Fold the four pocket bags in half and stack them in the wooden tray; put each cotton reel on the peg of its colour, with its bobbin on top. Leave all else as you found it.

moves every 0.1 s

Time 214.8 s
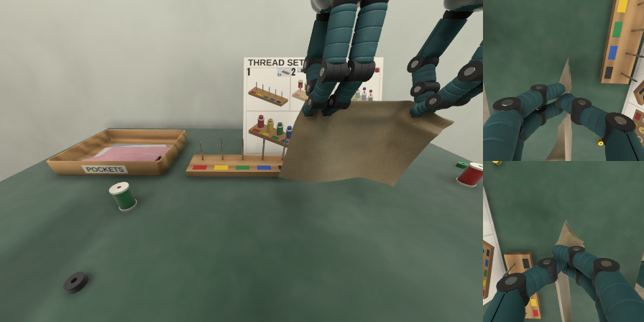C532 R558510305500600505500505400000t500496645i512496645m488504648e619455259 L521510305500600505500495600000t500504642i512494645m488493645e448443291 E503532

B500541500
B500541500
B500541500
B500540500
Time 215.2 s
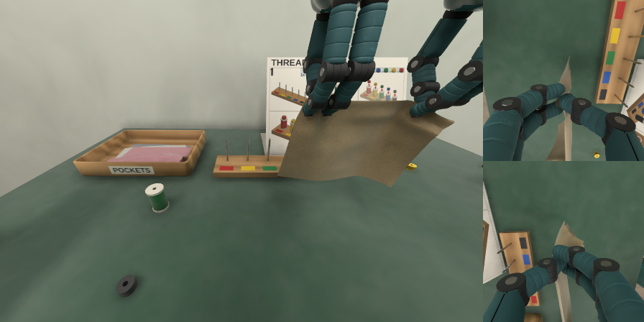C533 R559516299500600505498505400000t500496645i512496645m488504648e619460252 L522516299501600505502495600000t500504642i512494645m488493645e448449287 E503532

B500540500
B500540500
B500540500
B500538500
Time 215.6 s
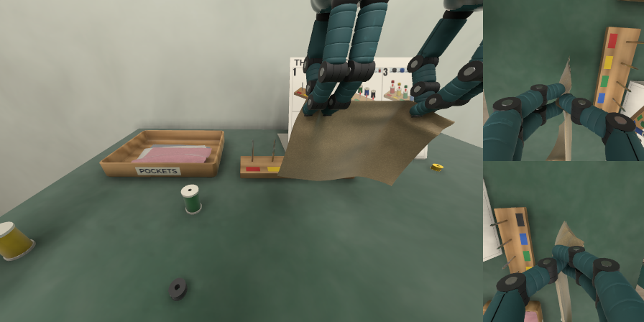C532 R558511303500600505500505400000t500496645i512496645m488504648e618456257 L521511303500600505500495600000t500504642i512494645m488493645e447444290 E503532

B500537500
B500537499
B500536499
B500534500
